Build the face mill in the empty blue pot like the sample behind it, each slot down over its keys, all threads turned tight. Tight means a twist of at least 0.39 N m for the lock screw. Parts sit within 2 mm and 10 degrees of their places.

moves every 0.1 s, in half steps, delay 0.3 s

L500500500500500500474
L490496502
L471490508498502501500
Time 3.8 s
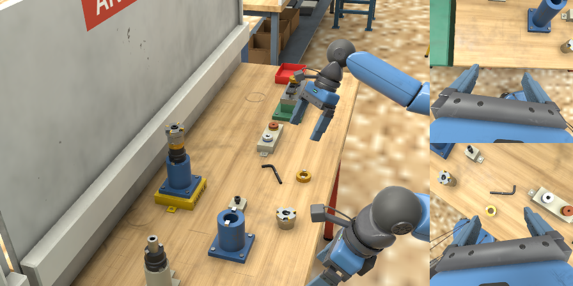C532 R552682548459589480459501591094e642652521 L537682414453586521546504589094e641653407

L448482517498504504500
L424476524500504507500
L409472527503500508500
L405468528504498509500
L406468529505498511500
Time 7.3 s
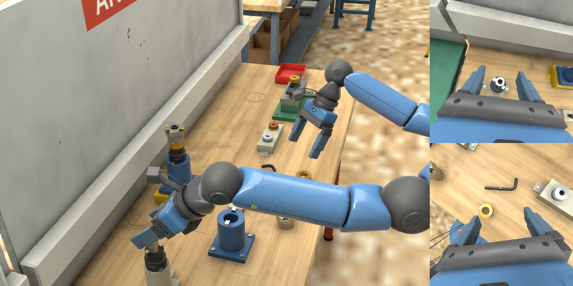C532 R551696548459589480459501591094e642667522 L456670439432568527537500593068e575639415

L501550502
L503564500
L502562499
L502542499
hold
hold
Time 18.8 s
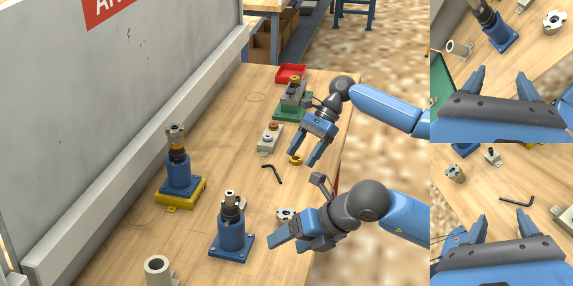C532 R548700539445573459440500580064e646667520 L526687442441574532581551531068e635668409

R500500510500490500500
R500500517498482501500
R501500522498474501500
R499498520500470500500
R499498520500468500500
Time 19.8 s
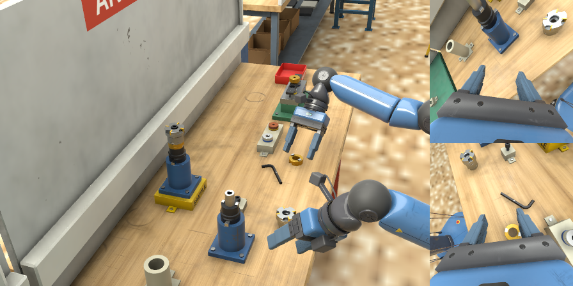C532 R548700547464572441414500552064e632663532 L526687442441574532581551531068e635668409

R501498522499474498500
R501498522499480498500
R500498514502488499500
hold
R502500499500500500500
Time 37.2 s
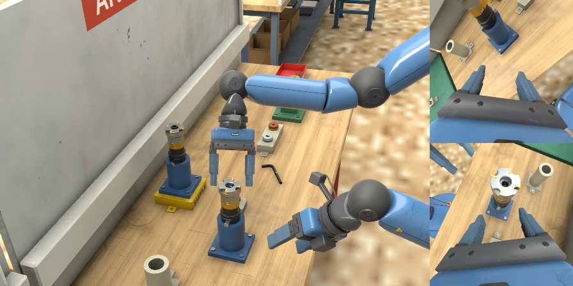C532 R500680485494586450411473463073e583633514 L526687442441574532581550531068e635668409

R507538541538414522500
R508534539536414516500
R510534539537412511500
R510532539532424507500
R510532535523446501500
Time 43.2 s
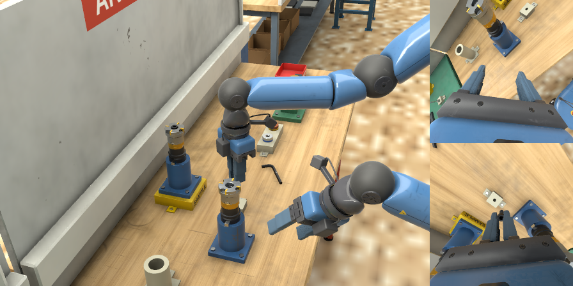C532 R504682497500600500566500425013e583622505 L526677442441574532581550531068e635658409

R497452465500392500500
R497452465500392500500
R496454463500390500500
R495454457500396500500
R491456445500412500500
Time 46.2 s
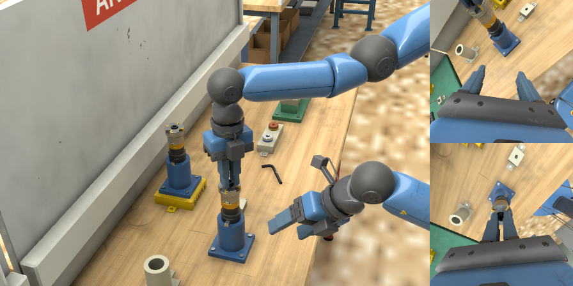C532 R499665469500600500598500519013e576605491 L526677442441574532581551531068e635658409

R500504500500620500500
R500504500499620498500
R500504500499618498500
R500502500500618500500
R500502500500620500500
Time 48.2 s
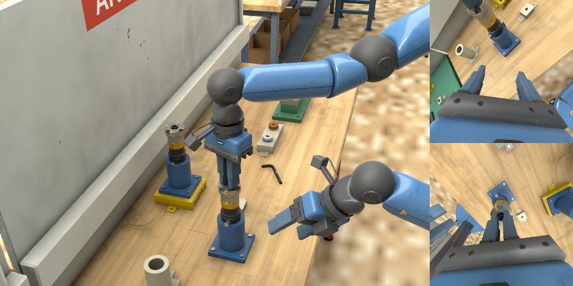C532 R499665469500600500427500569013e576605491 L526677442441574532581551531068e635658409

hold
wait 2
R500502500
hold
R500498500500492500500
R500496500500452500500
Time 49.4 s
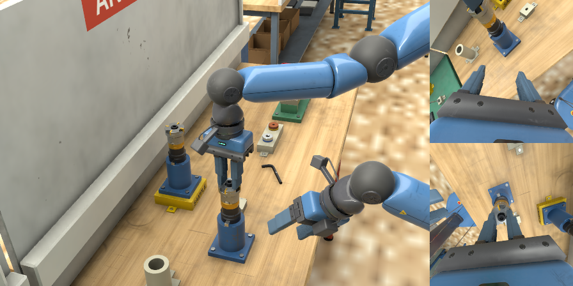C532 R499665469500600500404500529024e576605491 L526677442441574532581551531068e635658409

R500498500500384500500
R502498499500386500500
R503500500500386500500
R501500502500384500500
R500500500500384500500
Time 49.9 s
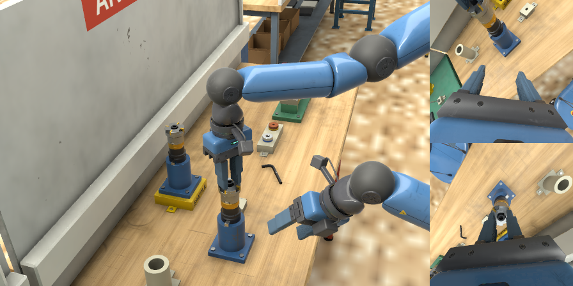C532 R499665469500600500438500421024e576605491 L526677442441574532581551531068e635658409

R500500500500384500500
R500500500500384500500
R500498500500386500500
R500498500500386500500
R500498500500384500500
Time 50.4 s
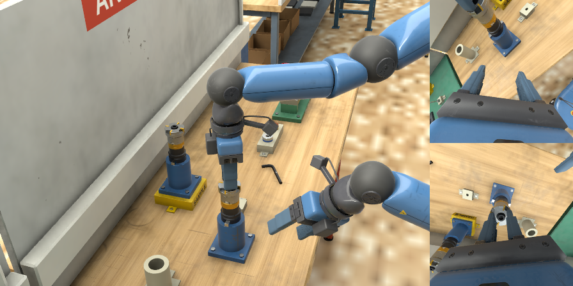C532 R499665469500600500532500405024e576605491 L526677442441574532581551531068e635658409

R501500502500384500500
R503500500500384500500
R502500499500386500500
R500500500500386500500
R500498500500384500500
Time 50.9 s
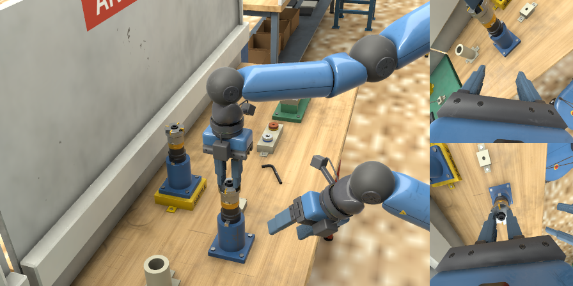C532 R499665469500600500599500484024e576605491 L526677442441574532581551531068e635658409

R500498500500384500500
R500500500500384500500
R500500500500392500500
R500498500498434501500
R500498500498476501500
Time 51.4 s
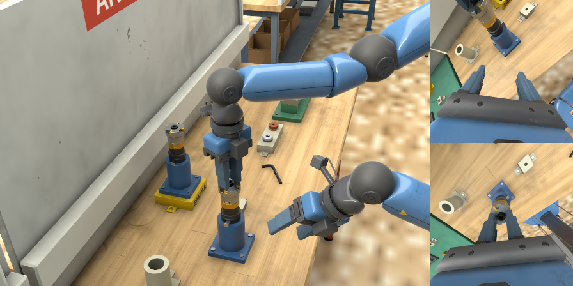C532 R499665469500600500560500580024e575604491 L526677442441574532581551531068e635658409

R501500502500496500500
hold
R502500499500502500475
hold
R500500500500500500500
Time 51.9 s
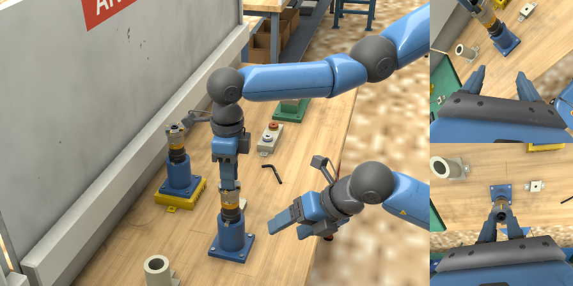C532 R499665469500600500523500597024e576605491 L526677442441574532581551531068e635658409

hold
hold
hold
hold
hold
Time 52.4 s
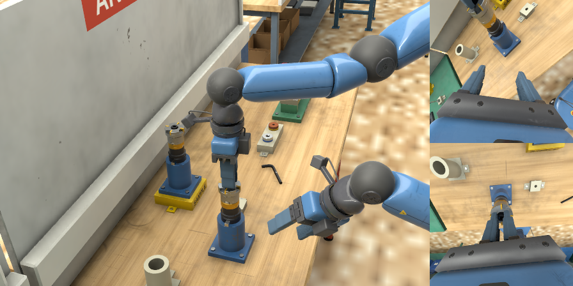C532 R499665469500600500523500597013e576605491 L526677442441574532581551531068e635658409

R500498500500548500500
R500498500500598500500
R500498500500614500500
R500498500500616500500
R500498500502616499500
R500498500502616499500
R500498500500616500500
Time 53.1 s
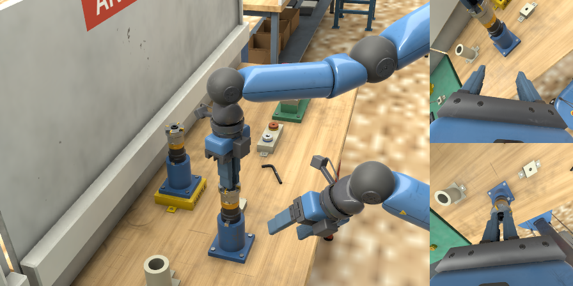C532 R499665469500600500585500552013e576605491 L526677442441574532581550531068e635658409

R500498500500616500500
R500498500500618500500
R500498500500618500500
R500498500500616500500
R500498500500616500500
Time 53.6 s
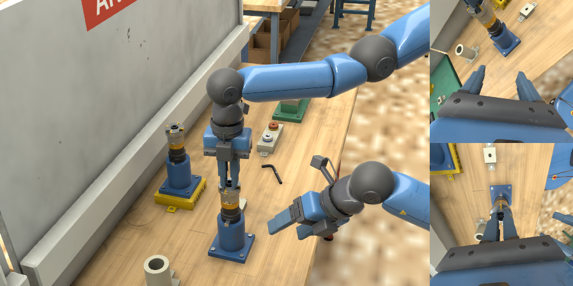C532 R499665469500600500591500458013e575605491 L526677442441574532581550531068e635658409

R500498500500616500500
R502498499500616500500
R502498499500616500500
R502498499500618500500
R502498499500618500500
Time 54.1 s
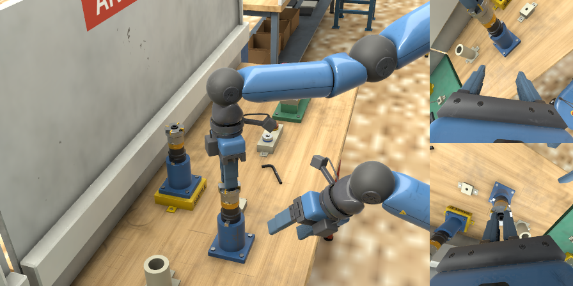C532 R499665469500600500505500400013e576605491 L526677442441574532581551531068e635658409

R502498499500616500500
R502498499500616500500
R500498500499616498500
R500498500499616498500
R500498500500616500500
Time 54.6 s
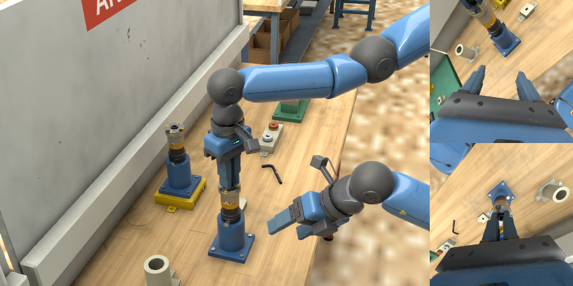C532 R499665469500600500408500460013e576605491 L526677442441574532581550531068e635658409

R502498499502616499500
R502498499502608499500
R500498500500568500500
R500498500500526500500
hold
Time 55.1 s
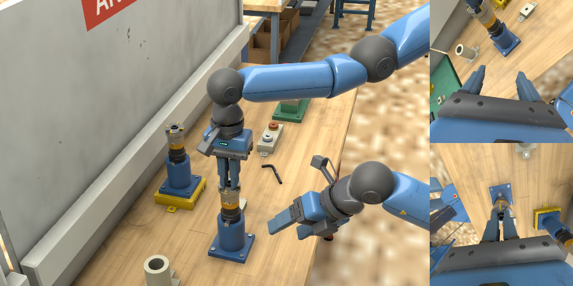C532 R499665469500600500420500561013e575605491 L526677442441574532581550531068e635658409

hold
R500498500500500500511
hold
hold
hold
hold
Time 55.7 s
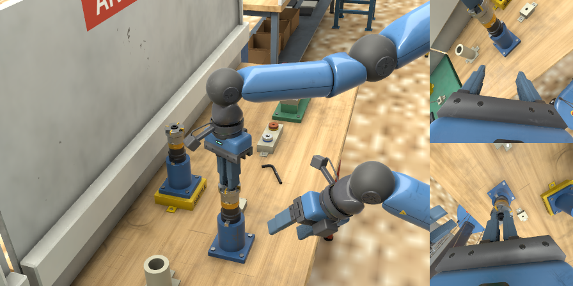C532 R499665469500600500428500569013e575604491 L526677442441574532581550531068e635658409

hold
R502500499500492500500
R502500499500452500500
R500500500500408500500
R500500500498388501500
R501500502498386501500
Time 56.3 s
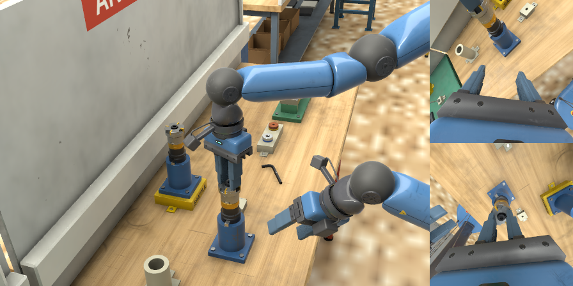C532 R499665469500600500423500564024e575604491 L526677442441574532581551531068e635658409

R501500502500384500500
R500500500500384500500
R502498499500384500500
R502498499500384500500
R500500500500384500500
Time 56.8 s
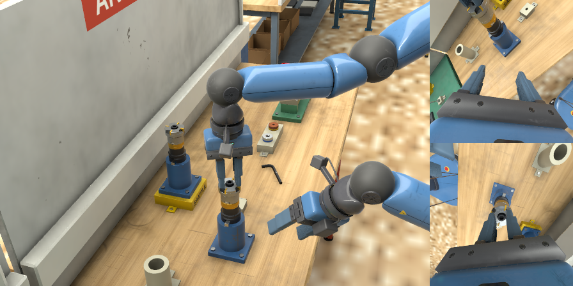C532 R499665469500600500411500455024e575604491 L526677442441574532581551531068e635658409

R500500500500386500500
R501500502500386500500
R500498500500384500500
R500498500500384500500
R502498499500384500500
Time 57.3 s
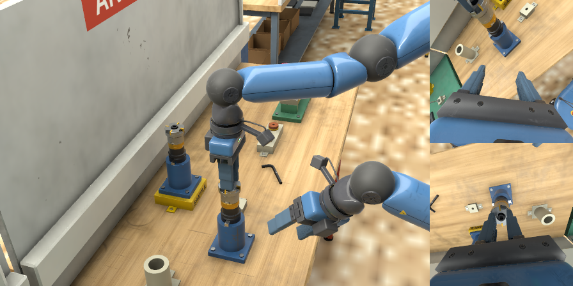C532 R499665469500600500498500400024e575605491 L526677442441574532581551531068e635658409

R503500500500384500500
R500500500500384500500
R500500500500386500500
R500498500500386500500
R500500500500384500500
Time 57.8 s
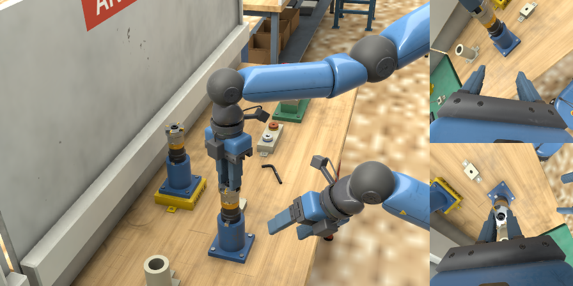C532 R499665469500600500588500453024e576605491 L526677442441574532581551531068e635658409

R500500500500384500500
R500500500500386500500
R500498500500384500500
R500498500500384500500
R501500502500394500500
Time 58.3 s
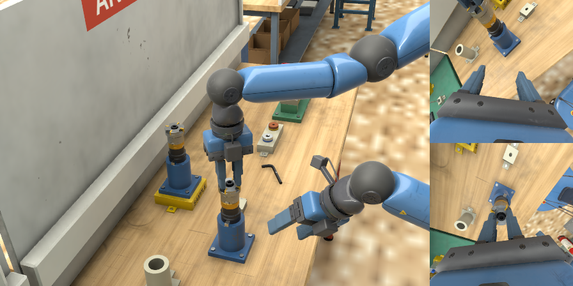C532 R499665469500600500588500547024e575605491 L526677442441574532581551531068e635658409

R501500502500432500500
hold
hold
hold
R502500499500500500475
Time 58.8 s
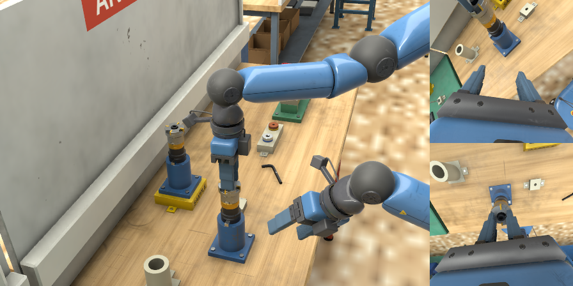C532 R499665469500600501524500597024e576605491 L526677442441574532581551531068e635658409

hold
hold
R500498500
hold
hold
hold
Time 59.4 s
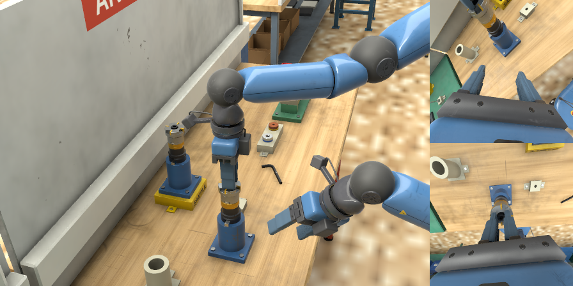C532 R499665469500600501524500597014e576605491 L526677442441574532581551531068e635658409

hold
R500498500500548500500
R500498500500598500500
R500498500500616500500
R500498500500616500500
R500498500500616500500
R500498500500616500500
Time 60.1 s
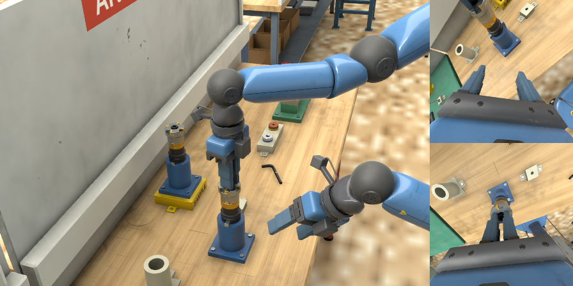C532 R499666469500600500573500569013e576605491 L526677442441574532581550531068e635658409

R500498500500616500500
R501498502500616500500
R501498502500616500500
R501498502500616500500
R501498502500616500500
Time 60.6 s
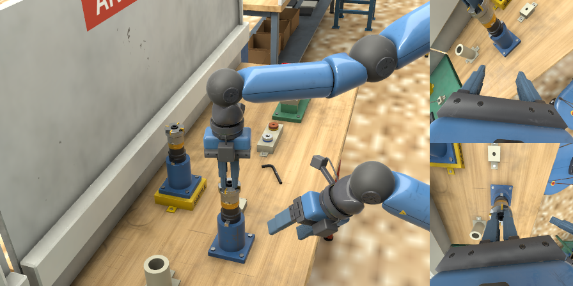C532 R499666469500600500591500458013e576605491 L526677442441574532581550531068e635658409

R503498500500616500500
R503498500500616500500
R502498499500616500500
R502498499500616500500
R502498499500616500500
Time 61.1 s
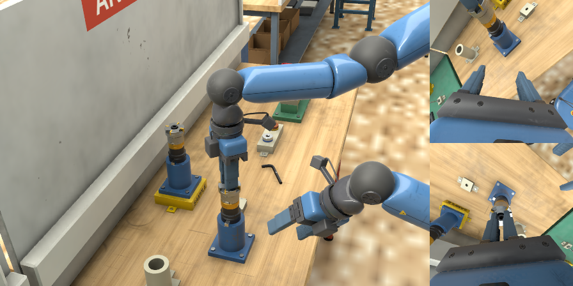C532 R499666469500600500504500400013e576605491 L526677442441574532581550531068e635658409

R502498499500618500500
R502498499500618500500
R502498499499616498500
R502498499499616498500
R502498499500616500500
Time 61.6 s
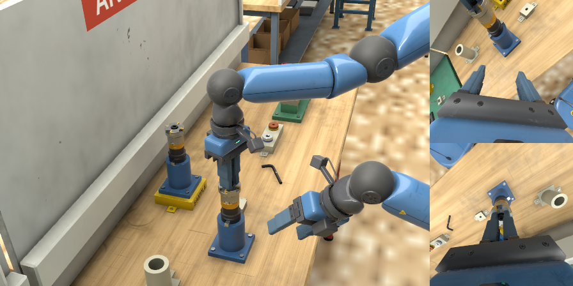C532 R499666469500600500419500441013e576605491 L526677442441574532581550531068e635658409

R502498499500616500500
R502498499500616500500
R502498499500608500500
R500498500500568500500
hold
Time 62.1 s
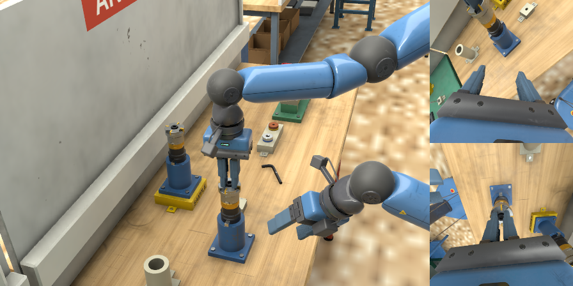C532 R499666469500600500410500544013e576605491 L526677442441574532581550531068e636658409

R499498498500504500500
hold
hold
hold
hold
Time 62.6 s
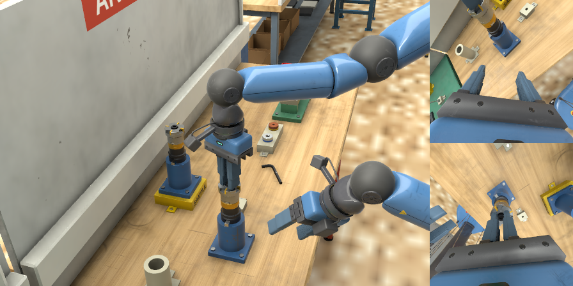C532 R499666469500600500428500569013e576605491 L526677442441574532581551531068e635658409

hold
hold
R500498500500500500512
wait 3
R502500499500492500500
R502500499500452500500
R501500502500410500500
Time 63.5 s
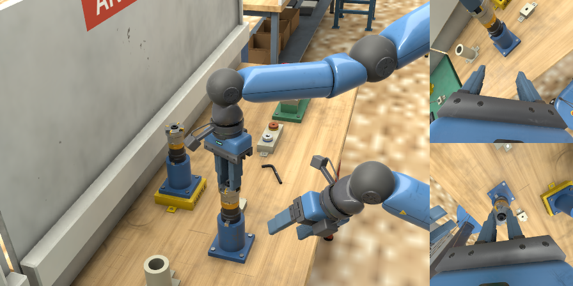C532 R499665469500600500427500568025e575605491 L526677442441574532581551531068e635658409

R501498502500390500500
R500498500500384500500
R500500500500384500500
R500500500500384500500
R503500500500384500500
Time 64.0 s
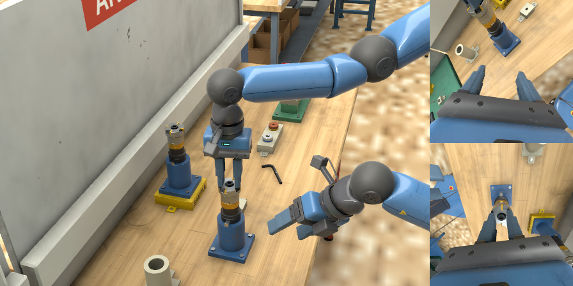C532 R499665469500600500401500486025e575605491 L526677442441574532581550531068e635658409

R502498499500386500500
R500500500500386500500
R500498500500384500500
R501500502500384500500
R500500500500384500500
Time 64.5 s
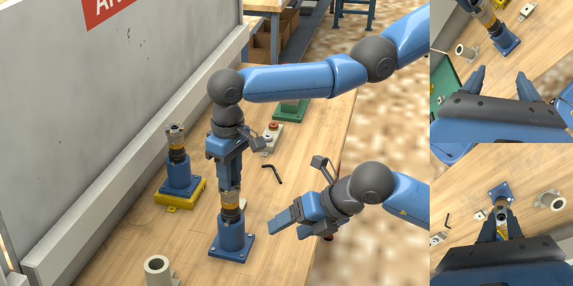C532 R499666469500600500466500406025e576605491 L526677442441574532581551531068e635658409

R500498500500384500500
R500498500500384500500
R502500499500384500500
R500500500500386500500
R500500500500386500500
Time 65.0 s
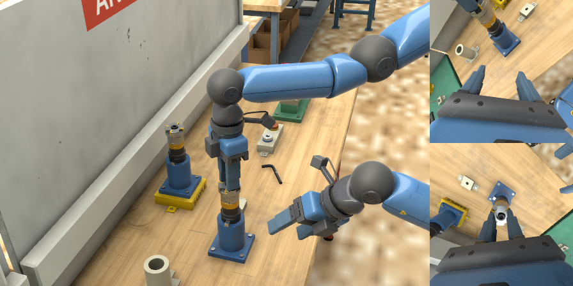C532 R499665469500600500560500420025e576605491 L526677442441574532581551531068e635658409

R500498500500384500500
R503498500500384500500
R501500502500384500500
R500500500500384500500
R500498500500384500500
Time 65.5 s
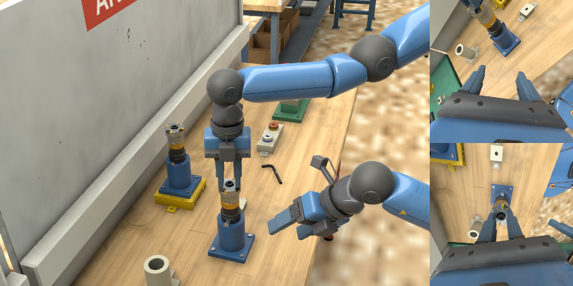C532 R499665469500600500596500527025e576605491 L526677442441574532581550531068e635658409

R500500500500386500500
R500500500500394500500
R500498500500432500500
hold
hold
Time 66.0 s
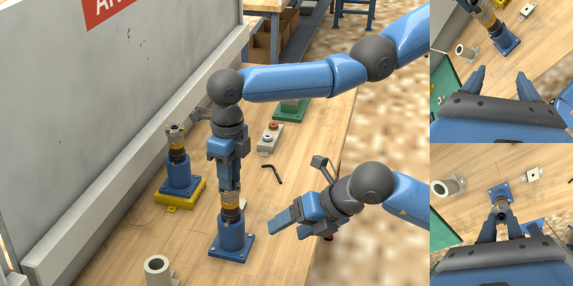C532 R499666469500600500534500594025e575604491 L526677442441574532581551531068e635658409

hold
R502500499500500500475
hold
hold
hold
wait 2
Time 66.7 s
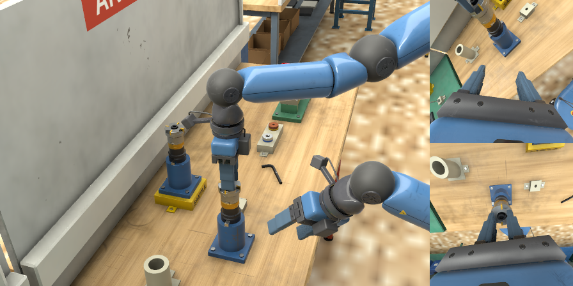C532 R499665469500600500524499597014e575605491 L526677442441574532581550531068e635658409

hold
hold
R500500500500548500500
R500500500500598500500
R500500500500614500500
R500500500500616500500
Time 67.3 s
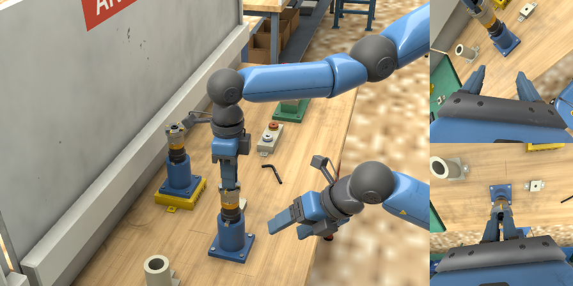C532 R499665469500600500547500588013e575605491 L526677442441574532581551531068e635658409

R500500500500616500500
R500500500500616500500
R500500500500616500500
R500500500500616500500
R500500500500616500500
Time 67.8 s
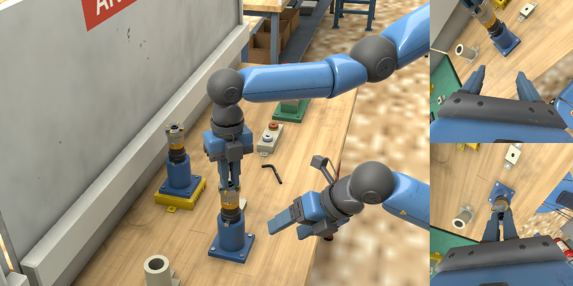C532 R499666469500600500600500500013e576605491 L526677442441574532581551531068e635658409

R500500500500616500500
R501500502500618500500
R501500502500618500500
R503500500500616497500
R502500499499616498500
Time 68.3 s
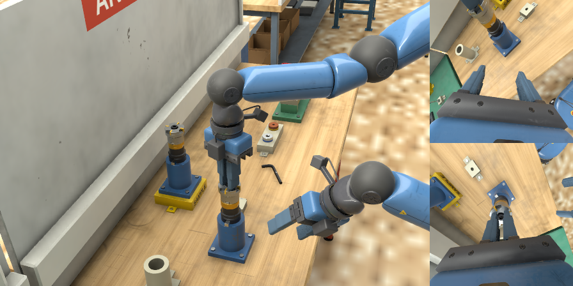C532 R499666469499600500546500411013e576605491 L526677442441574532581550531068e635658409

R502500499500616500500
R502500499500616500500
R502500499500616500500
R502500499500616500500
R502500499500616500500
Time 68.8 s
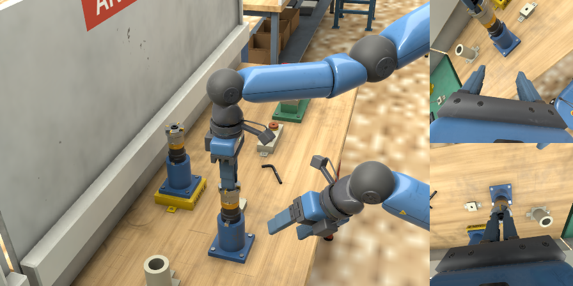C532 R499666469500600500452500412013e576605491 L526677442441574532581551531068e635658409

R502500499500616500500
R502500499500616500500
R502500499500616500500
R502500499500616500500
R500500500500610500500
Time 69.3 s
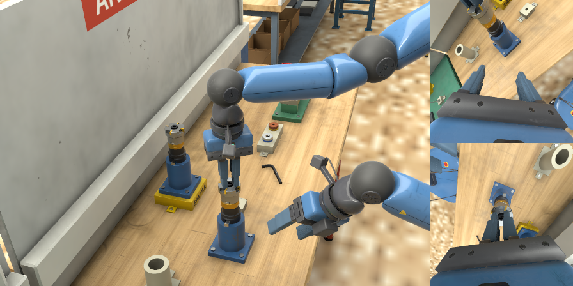C532 R499666469500600500401500513013e576605491 L526677442441574532581551531068e635658409

R500500500500570500500
hold
hold
hold
R500500500500500500512
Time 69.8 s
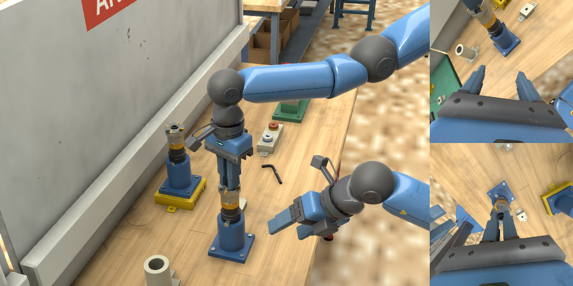C532 R499666469500600500428500569013e576605491 L526677442441574532581551531068e636658409

hold
hold
hold
hold
hold
R500498500500474500500
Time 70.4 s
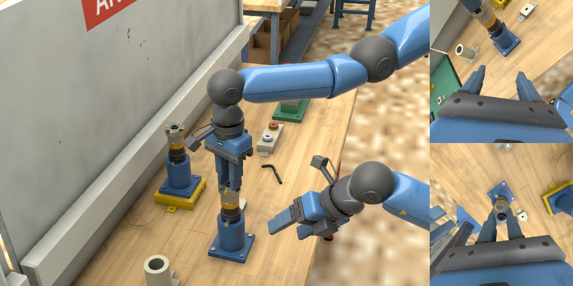C532 R499666469500600500428500569025e576605491 L526677442441574532581551531068e635658409

R500498500500428500500
R500498500500396500500
R502500499500386500500
R502500499500384500500
R500500500500386500500
R500498500500386500500
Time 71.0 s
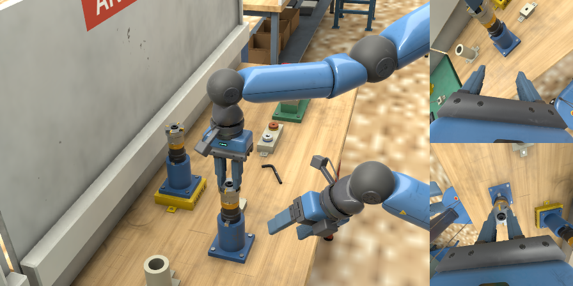C532 R499666469500600500402500519025e576605491 L526677442441574532581550531068e635658409

R500498500499384498500
R500500500499384498500
R501500502500384500500
R501500502500384500500
R502498499500384500500
